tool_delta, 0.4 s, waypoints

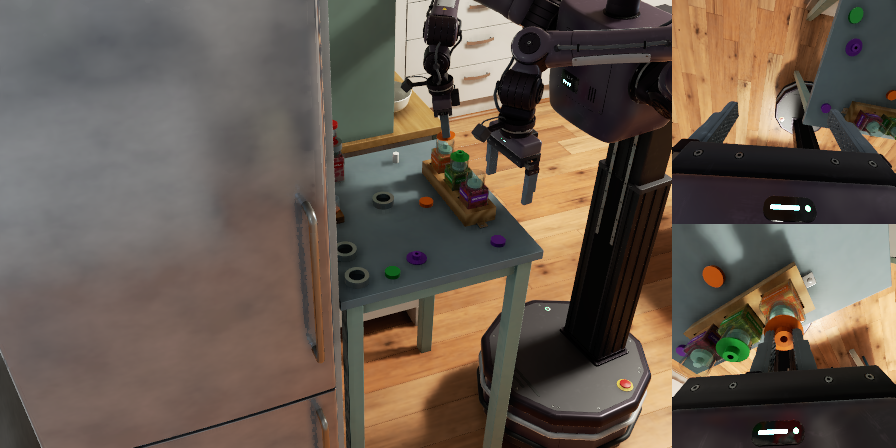R 264 1034 1767, 16 99 -2, 9 0 100, 21. L 321 864 1262, 0 100 0, -42 0 91, 110. Base. Camera 2058, -2 60 80, 100 3 0

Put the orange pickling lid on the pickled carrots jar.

R501500507500500500479 L500500500500500500500 B500500500
